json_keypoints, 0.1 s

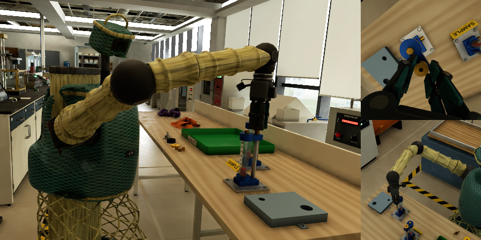R 736 21 1049, 0 0 -100, 8 100 0, 27. Base. Camera 980 -999 1216, -47 87 -16, 87 48 5
{"arm": {"points": [736.2, 20.4, 1169.1, 734.2, -2.7, 1049.0, 737.9, 44.5, 1049.1]}, "base": [0.0, 0.0, 0.000]}

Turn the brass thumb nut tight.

{"arm": {"points": [736.5, 21.4, 1168.7, 735.2, 11.4, 1048.7, 737.5, 31.2, 1048.7]}, "base": [0.1, 0.0, 0.000]}
